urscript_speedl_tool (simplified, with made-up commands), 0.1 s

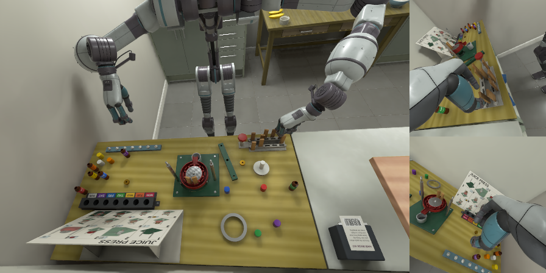R -395 552 513, 0 100 -1, -2 -1 -100, 41, tips 21 27 153, 34 89 154, 9 88 155. L 300 790 521, 1 100 -1, 97 -1 23, 17, tips 21 -32 153, 23 -84 155, 9 -54 92. Base. Camera 899, -10 82 56, 99 13 0

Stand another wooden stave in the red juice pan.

right: speedl(in_tool([0.000, 0.000, 0.000, 0.00, 0.00, 0.00]), a=5)
right: rq_move(168)
right: set_thumb([0.000, 0.000, 0.000])
right: set_index([0.000, 0.000, 0.000])
right: set_middle([0.000, 0.000, 0.000])
left: speedl(in_tool([-0.005, 0.003, 0.060, 0.00, 0.00, 0.00]), a=5)
left: rq_move(218)
left: set_thumb([0.000, 0.000, 0.000])
left: set_index([0.000, 0.000, 0.000])
left: set_middle([0.000, 0.000, 0.000])
set_base([0.000, 0.000, 0.00])
